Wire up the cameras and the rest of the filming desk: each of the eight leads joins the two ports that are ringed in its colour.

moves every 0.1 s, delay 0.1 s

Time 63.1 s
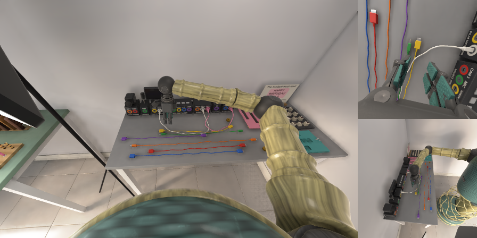C545 R482637379497600501501499600042e601595354

R488521494e491514501
R492516496
R496510498
R498505499
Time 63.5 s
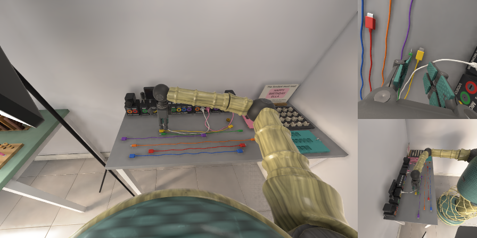C545 R476646377496600500498500600042e597600355

hold
hold
hold
hold
hold
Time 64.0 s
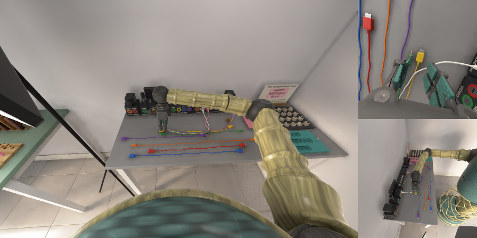C545 R476648376496600500498499600042e597600355

R509501501499500499486
R519502502e517501494
R526505502e523504491
R526508502500499500500e524504490
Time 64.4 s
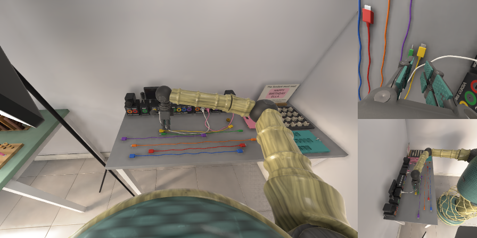C545 R481648377497600500498500600028e600600354

R517514501e514506493
R507519500e505508496
R501519500e501508498
R498514500e499507499
